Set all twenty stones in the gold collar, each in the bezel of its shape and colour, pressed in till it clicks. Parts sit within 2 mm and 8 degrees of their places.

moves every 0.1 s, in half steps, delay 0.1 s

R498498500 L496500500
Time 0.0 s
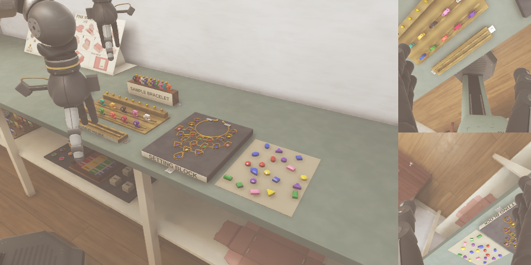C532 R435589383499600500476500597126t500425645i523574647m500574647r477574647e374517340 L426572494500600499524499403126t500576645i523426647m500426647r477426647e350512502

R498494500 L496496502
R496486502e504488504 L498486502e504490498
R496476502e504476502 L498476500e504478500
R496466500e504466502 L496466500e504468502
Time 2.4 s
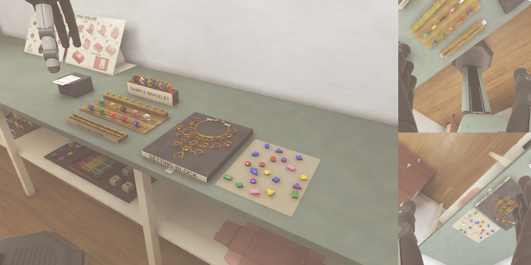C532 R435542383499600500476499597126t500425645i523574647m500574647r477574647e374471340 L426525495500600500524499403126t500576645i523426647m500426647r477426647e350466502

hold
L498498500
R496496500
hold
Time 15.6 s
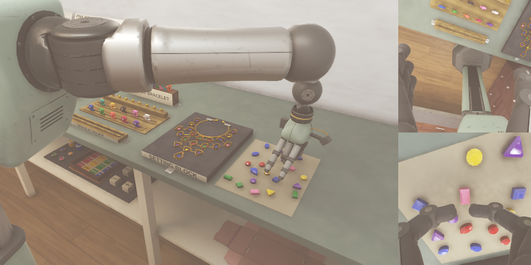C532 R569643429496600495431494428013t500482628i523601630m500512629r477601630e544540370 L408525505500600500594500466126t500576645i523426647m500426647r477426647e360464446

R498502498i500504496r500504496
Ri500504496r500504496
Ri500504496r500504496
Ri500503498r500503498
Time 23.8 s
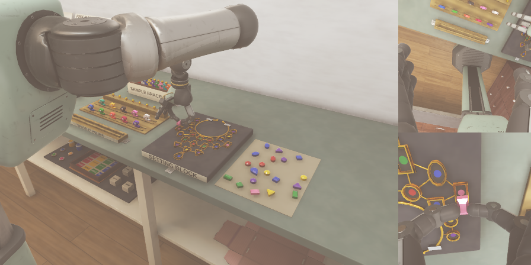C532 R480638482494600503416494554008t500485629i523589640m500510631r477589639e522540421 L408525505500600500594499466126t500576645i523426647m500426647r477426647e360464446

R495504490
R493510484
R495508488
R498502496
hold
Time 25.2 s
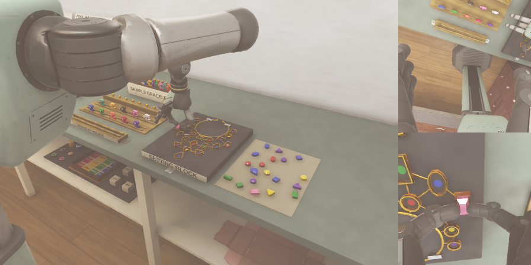C532 R479641480494600503416494554008t500485629i523589640m500510631r477589639e522542421 L408525505500600500594499466126t500576645i523426647m500426647r477426647e360464446

hold
hold
hold
R498500498
hold
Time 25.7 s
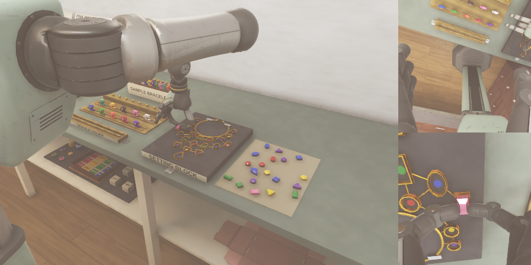C532 R479641480494600503416494554008t500485629i523589640m500511631r477589639e522542421 L408525505501600500594499466126t500576645i523426647m500426647r477426647e360464446

hold
Rt500502499
Rt500501500m500499500
Rt500499500m500501500
hold
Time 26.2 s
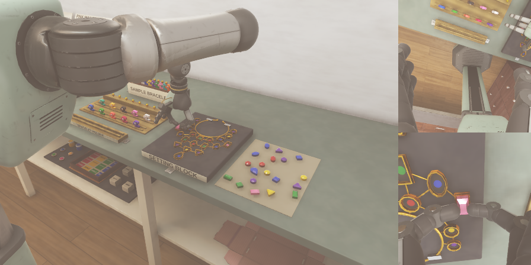C532 R479641480494600503416494554008t500485629i523589640m500511631r477589639e522542421 L408525505501600500594499466126t500576645i523426647m500426647r477426647e360464446

Rt500498500m500502500
Rt500498500
Rt500497500m500503500
Rt500498500i500503498m500503500r500503498
Rt500499500i500508494r500508494
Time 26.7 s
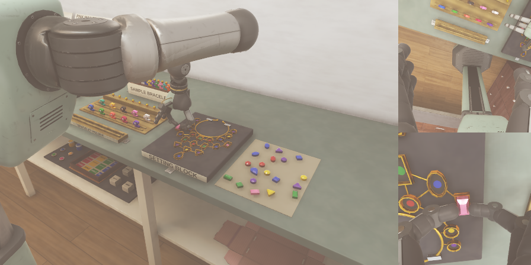C532 R479641480494600503416493554013t500483629i523589640m500513631r477589639e522542421 L408525505500600500594499466126t500576645i523426647m500426647r477426647e360464446

Rt500501500i500511492r500510493
Ri500510492r500510493
Ri500507494r500507495
Rr500504497
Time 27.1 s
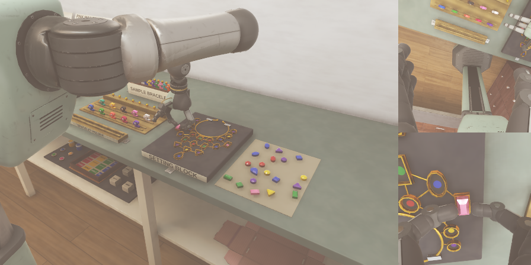C532 R479641480494600503416493554014t500483629i523598633m500515631r477598633e522542421 L408525505500600500594499466126t500576645i523426647m500426647r477426647e360464446

R498492498502500502500i500503498
R496488500504500506500r500501499
R486488507504500506500
R477492511502500504500
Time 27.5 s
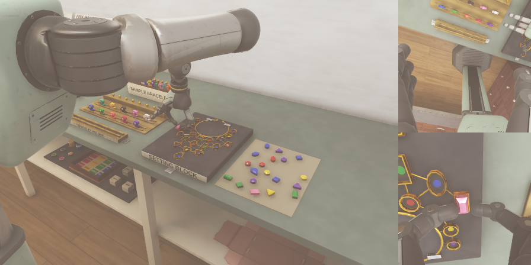C532 R478640481492600505416490554014t500484629i523603629m500515631r477602630e523542419 L408525505501600500594499466126t500576645i523426647m500426647r477426647e360464446

R482504507
R492516501
R500522496
R502526496
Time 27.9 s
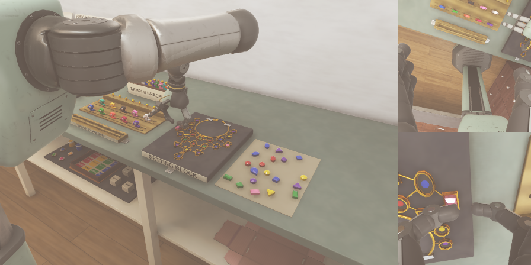C532 R476640482491599506416489554012t500485627i523603629m500515631r477602629e522543421 L408525505501600500594499466126t500576645i523426647m500426647r477426647e360464446

R502524496t500497504
hold
Rt500494507
Rt500493508
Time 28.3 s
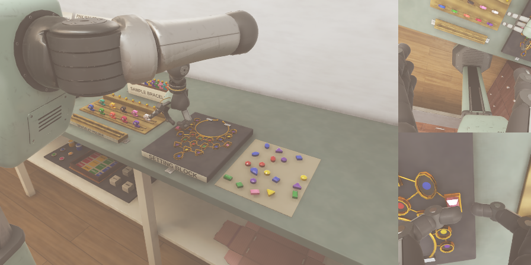C532 R476641482491599506416490554010t500487623i523603629m500515631r477602629e522544421 L408525504501600500594499466126t500576645i523426647m500426647r477426647e360465446

R498514498t500489510m500502500
R500498496t500487510m500503500
R507484492t500486510e509484489
R527482478t500487508
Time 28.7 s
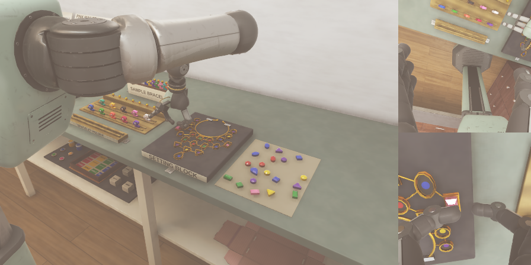C532 R476640482491599506416489554016t500483628i523603629m500517631r477602629e522542420 L408525505501600500594499466126t500576645i523426647m500426647r477426647e360464446

R542486467t500492504
R559488454500502500500t500501498
R573492447500504500500t500506496
R583498443500504500500t500506496
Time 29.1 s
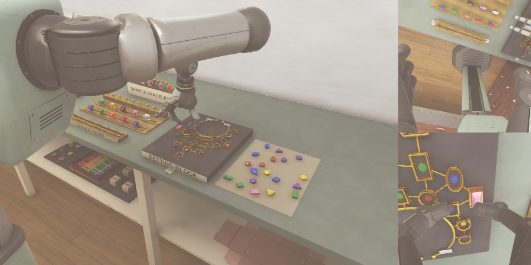C532 R487637474491599506417489555026t500475633i523603629m500518631r477603629e531540409 L408525505501600500594499466126t500576645i523426647m500426647r477426647e359464446

R584500441500504500500
R584502441498504498500
R581502443498504498500e528492436
R581502443t500501499
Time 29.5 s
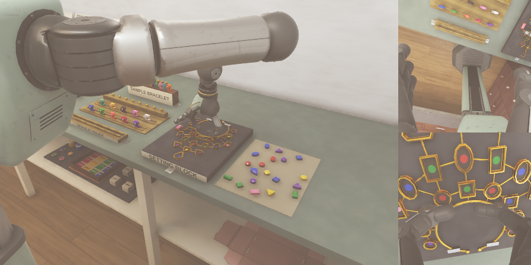C532 R504638463491599506418490557021t500479630i523603629m500518631r477603629e538540395 L408525505500600500594500466126t500576645i523426647m500426647r477426647e359464446

R581502443500504498500
R582502441498504498500
R582504441498504498500
R582504441
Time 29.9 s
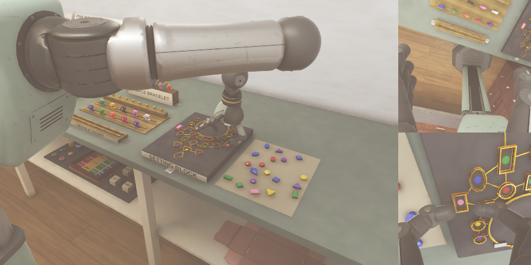C532 R522639451492600505420491559020t500480629i523603629m500518631r477603629e543539380 L408525505501600500594499466126t500576645i523426647m500426647r477426647e360465446

R582504441500504498500
R582504441500504498500
R582504441498504498500e501498456
R581506443498504498500e500494466
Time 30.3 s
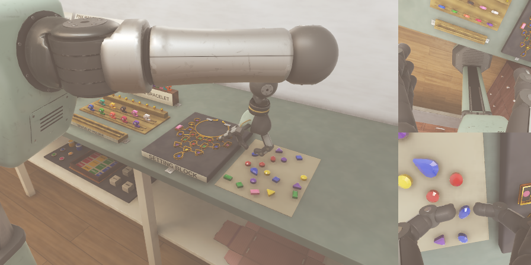C532 R543640436493600505422492561020t500480629i523603629m500518631r477603629e544540363 L408525505500600500594499466126t500576645i523426647m500426647r477426647e360465446

R583506443
R583506443500504498500
R581508443
R571508449500504498500
